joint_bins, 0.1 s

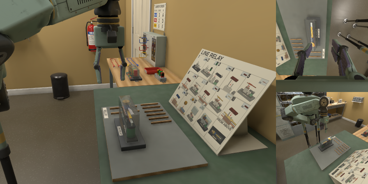R joints 54 119 -61 111 -52 102 143, 580 88 1083, 1 1 -100, -96 -28 -1, 60. Torso joints 619. Base. Camera 696 -510 1266, -5 93 -37, 100 5 1

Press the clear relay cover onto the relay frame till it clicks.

129 128 129 128 129 128 128 128 128 128 128 128
